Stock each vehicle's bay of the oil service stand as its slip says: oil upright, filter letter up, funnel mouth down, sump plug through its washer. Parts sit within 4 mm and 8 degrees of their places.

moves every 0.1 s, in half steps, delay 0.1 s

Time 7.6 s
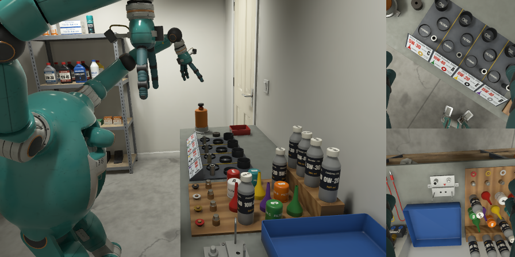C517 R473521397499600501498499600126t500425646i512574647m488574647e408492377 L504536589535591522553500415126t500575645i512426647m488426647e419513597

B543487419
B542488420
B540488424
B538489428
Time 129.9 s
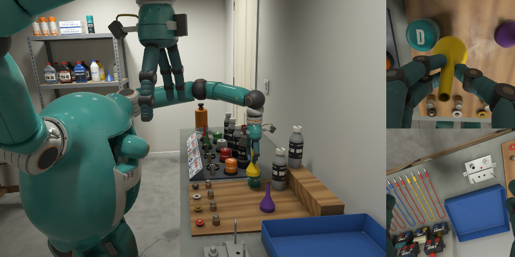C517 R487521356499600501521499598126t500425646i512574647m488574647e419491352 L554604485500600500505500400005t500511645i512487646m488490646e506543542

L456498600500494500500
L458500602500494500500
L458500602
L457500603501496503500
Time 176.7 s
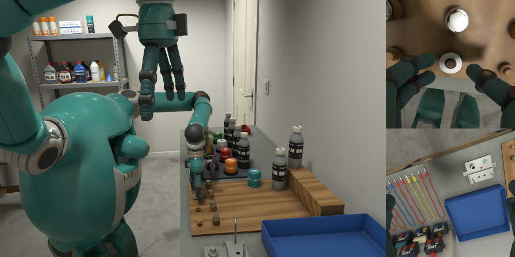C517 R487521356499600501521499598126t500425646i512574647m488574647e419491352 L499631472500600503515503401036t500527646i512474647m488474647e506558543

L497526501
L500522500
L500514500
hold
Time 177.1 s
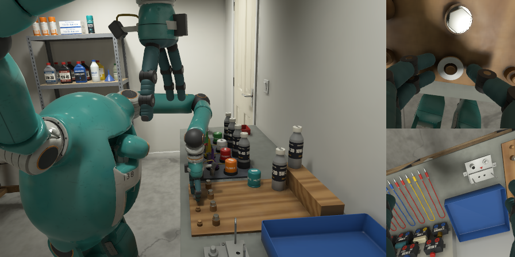C517 R487521356499600501521499598126t500425646i512574647m488574647e419491352 L499636472500600503515503401036t500527646i512474647m488474647e506561543

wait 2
Lt500494500i500505500m500505500
hold
Lt500494500i500505500m500505500
Lt500494500i500505500m500505500
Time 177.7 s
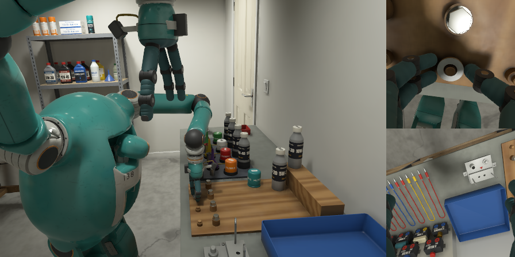C517 R487521356499600501521499598126t500425646i512574647m488574647e419491352 L499636472500600503515503401028t500523646i512478647m488477647e506561543

Lt500497500i500505500m500505500
Lt500498499i500502499m500502499
Lt500494497i500504498m500503498
Lt500493497m500503498
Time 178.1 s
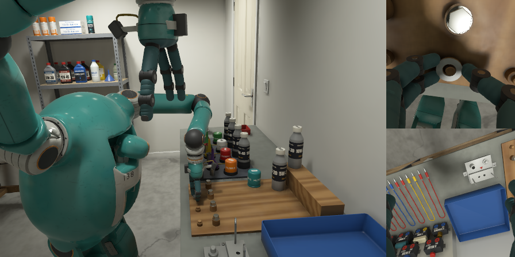C517 R487521356499600501521499598126t500425646i512574647m488574647e419491352 L499636472500600503515503401024t500521646i512480647m488480647e506561543

L500488500i500504499m500504499
L502466501
L507452514
L516448541500496500500
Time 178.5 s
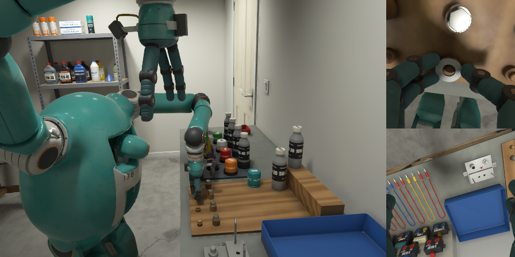C517 R487521356499600501521499598126t500425646i512574647m488574647e419491352 L499633472500600503515503401023t500520645i512480647m488480646e506560543

L524456566500488500500
L532466580500480500500
L534476587500476500500e450460577
L534482591500472500500
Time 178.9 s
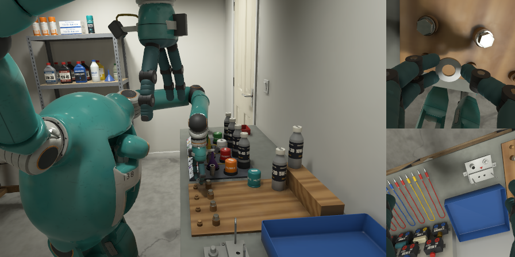C517 R487521356499600501521499598126t500425646i512574647m488574647e419491352 L504623485500600502523502403023t500520645i512480647m488480647e500551556

L536486592502472501500
L536488592502472501500
L535490589500472500500
L535492589500474500500
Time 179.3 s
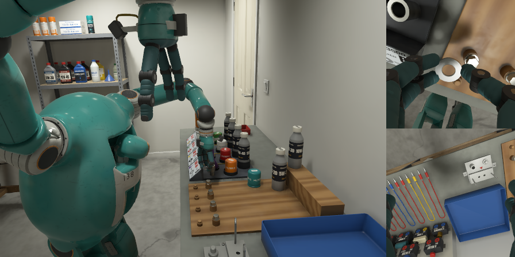C517 R487521356499600501521499598126t500425646i512574647m488574647e419492352 L512620506499600502545502411023t500520645i512480647m488480647e484543574

L528498578503480499500
L521506559
L515508536
L506504516500500500500
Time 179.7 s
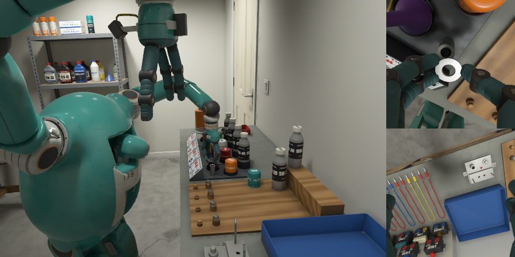C517 R487521356500600501521499598126t500425646i512574647m488574647e419491352 L517619520499600502555503417023t500520645i512480647m488480647e478541578

hold
hold
hold
hold
L500510496503500499500
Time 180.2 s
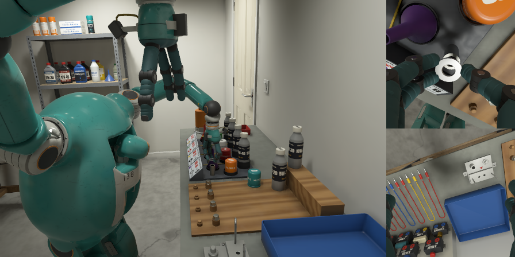C517 R487521356499600501521499598126t500425646i512574647m488574647e419491352 L518620522499600502555502417023t500520645i512480647m488480647e477541579

L500522493
L499528494503500499500
L499526497
L500520500
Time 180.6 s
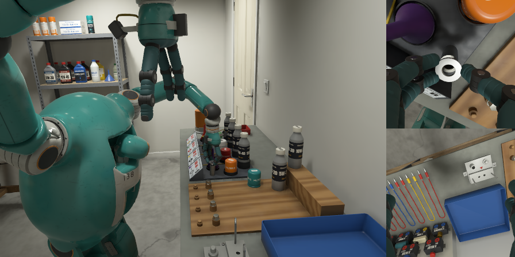C517 R487521356499600501521499598126t500425646i512574647m488574647e419491352 L518624521499600504555504417023t500520645i512480647m488480647e479544578

L500514500t500495499i500506498m500505499
hold
L500502500
hold
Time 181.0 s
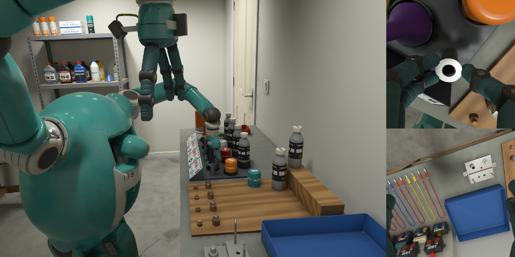C517 R487521356499600501521499598126t500425646i512574647m488574647e419491352 L518627521499600504555504417023t500520645i512480646m488480647e480544578

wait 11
Lt500496499i500503499m500503499
Lt500499500i500501500m500501500
Lt500501500i500499500m500499500
Lt500503500i500498500m500497500
Lt500504500i500496500m500496500
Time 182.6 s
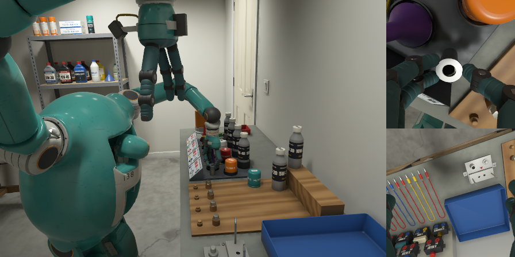C517 R487521356499600501521499598126t500425646i512574647m488574647e419491352 L518627521499600504555504417025t500522646i512479647m488479647e480544578

Lt500505500i500495500m500495500
hold
Lm500498500
hold
hold
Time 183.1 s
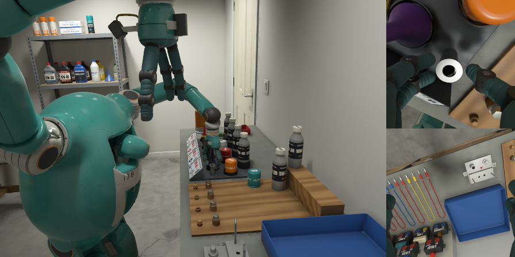C517 R487521356499600501521499598126t500425646i512574647m488574647e419491352 L518627521499600504555504417035t500527646i512474647m488474647e480545578

L500498500
L500488500
L500478500
L500472500
L500474500e494482501
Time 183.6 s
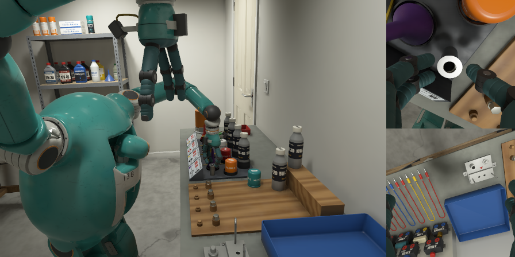C517 R487521356499600501521499598126t500425646i512574647m488574647e419491352 L518624521499600504555504417035t500527646i512474647m488474647e479544578

L500486500
hold
hold
hold
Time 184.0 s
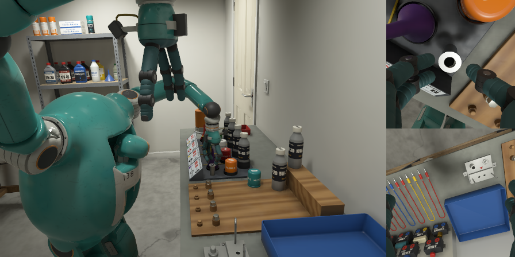C517 R487521356499600501521499598126t500425646i512574647m488574647e419491352 L518621521499600504555504417035t500527646i512474647m488474647e479541578

L496488483t500494500i500505500m500505500
L492480461500502500500
L487488432503510502500i500505500m500505500
L483506413504518505500t500496499
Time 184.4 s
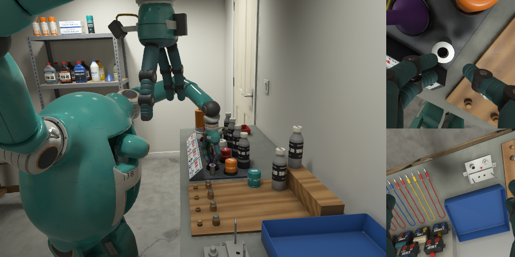C517 R487521356500600501521499598126t500425646i512574647m488574647e419491352 L517619516499600504554504416027t500522646i512478647m488478647e480541577

L481518404504520505500t500499500
L481524412504518505500e565530433
L483528430502512504500t500501500e549524443
L490526453
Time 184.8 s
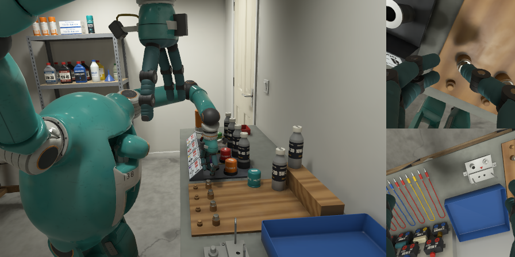C517 R487521356499600501521499598126t500425646i512574647m488574647e419491352 L513623497496600508542509410023t500521646i512480646m488480647e494548564

L495514478
L497508493
hold
hold
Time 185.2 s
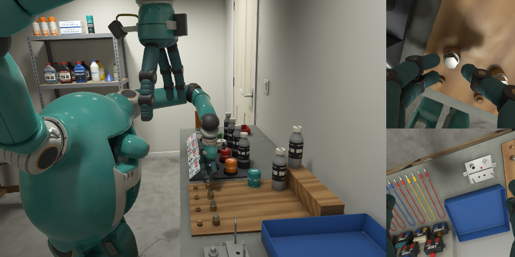C517 R487521356499600501521499598126t500425646i512574647m488574647e419491352 L512625493496600508541509409024t500521645i512480646m488480647e498551558

L500512500
L498524499
L498530499
L500524500
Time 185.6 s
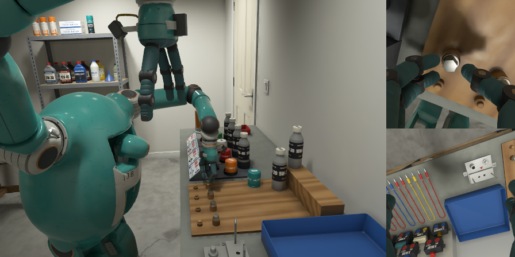C517 R487521356499600501521499598126t500425646i512574647m488574647e419491352 L512629492496600508541509409024t500521645i512480646m488480647e498552558

L500514500
hold
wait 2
Lt500495500i500505500m500505500
hold
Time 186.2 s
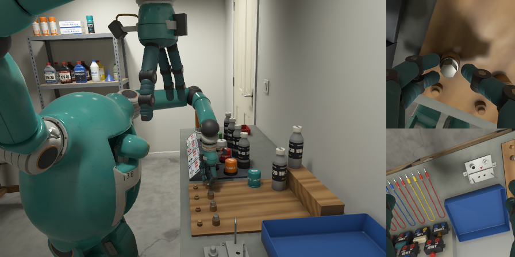C517 R487521356500600501521499598126t500425646i512574647m488574647e419491352 L512631492496600508541509409024t500521645i512480646m488480647e499554558

Lt500495500i500505500m500505500
Lt500495500i500505500m500505500
Lt500495500i500505500m500505500
Lt500499500i500501500m500505500
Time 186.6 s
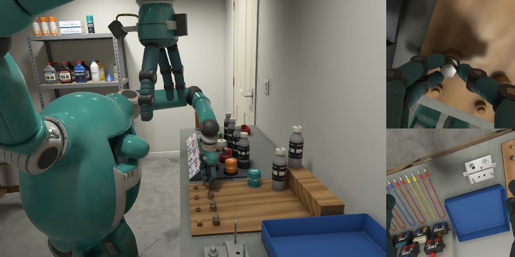C517 R487521356499600501521499598126t500425646i512574647m488574647e419491352 L512631492496600508541509409013t500515646i512485647m488485647e499554558

Lt500498499i500502499m500502499
Lt500495498i500504498m500503498
Lt500491496i500507497m500505497
Lt500493497i500505498m500504498
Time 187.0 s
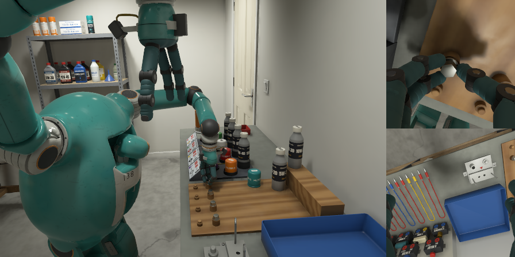C517 R487521356499600501521499598126t500425646i512574647m488574647e419491352 L512631492496600508541509409010t500515646i512486647m488487647e499554558

L500486500
L500460500
L502440516
L501432543500498500500
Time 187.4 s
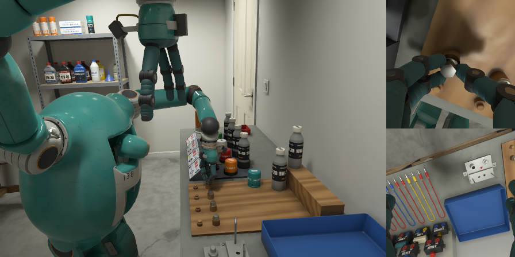C517 R487521356499600501521499598126t500425646i512574647m488574647e419491352 L512627492496600508541509409009t500514645i512487646m488487646e498552558

L498438573500496500500
L495456592500492500500t500493497i500506498m500505498
L493472603500488500500t500492497
L491484606502488501500i500507498m500506498
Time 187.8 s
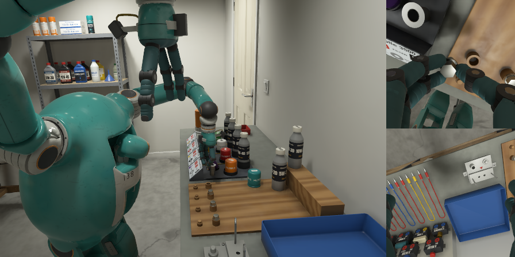C517 R487521356499600501521499598126t500425646i512574647m488574647e419491352 L511615506497600508544508411009t500514645i512487646m488488646e488543570

L490488608502488501500t500492497
L489492605502488501500
L486492606500490500500
L487492608500490500500
